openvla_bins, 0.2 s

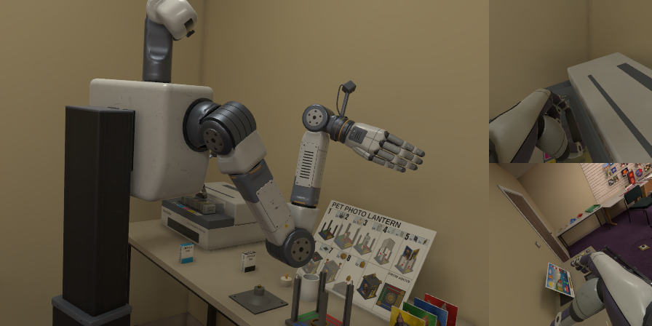R 380 -26 1073, 90 41 16, 11 16 -98, 96, tips 15 -12 123, 21 106 124, 4 106 125, -13 107 122, -28 104 102. L -192 133 1992, 29 87 39, 60 16 -79, 36, tips 15 -11 124, 14 -80 125, 6 -45 63, -10 -43 56, -22 -42 51. Base. Camera 632, 7 -99 -15

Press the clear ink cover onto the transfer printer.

128 128 128 128 128 128 255 128 128 128 128 128 128 128 128 128 128 128 128 128 128 128 125 128 125 128 128 128 56 128 128 128 128 128 128 128 128 128 128 128 128 128 128 128 128 128 128
